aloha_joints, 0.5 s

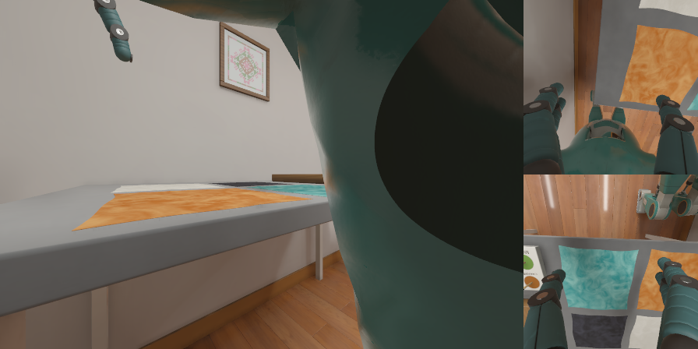R joints -63 88 136 117 -53 115 122, 280 -422 167, 0 0 -100, 0 100 0, 126, tips 0 -75 146, 12 74 147, -12 74 147. L joints 159 45 -77 86 -56 105 -9, 440 -6 201, 0 0 -100, 0 -100 0, 126, tips 0 75 145, 12 -74 147, -12 -74 147. Torso joints 240. Base. Head -43 0. Camera 150 -60 37, 74 -68 0, -68 -74 0
[2.777, 0.792, -1.338, 1.507, -0.969, 1.829, -0.153, 1.00, 0.000, 0.075, 0.145, 0.012, -0.074, 0.147, -0.012, -0.074, 0.147, -1.099, 1.530, 2.371, 2.049, -0.933, 2.010, 2.134, 1.00, 0.000, -0.075, 0.146, 0.012, 0.074, 0.147, -0.012, 0.074, 0.147, 0.240, 0.000, 0.000, 0.000, -0.743, -0.001]

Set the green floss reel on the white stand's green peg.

[2.777, 0.793, -1.338, 1.507, -0.969, 1.829, -0.153, 1.00, 0.000, 0.075, 0.145, 0.012, -0.074, 0.147, -0.012, -0.074, 0.147, -1.099, 1.531, 2.372, 2.050, -0.932, 2.010, 2.135, 1.00, 0.000, -0.075, 0.146, 0.012, 0.074, 0.147, -0.012, 0.074, 0.147, 0.240, -0.004, -0.031, 0.005, -0.743, -0.001]
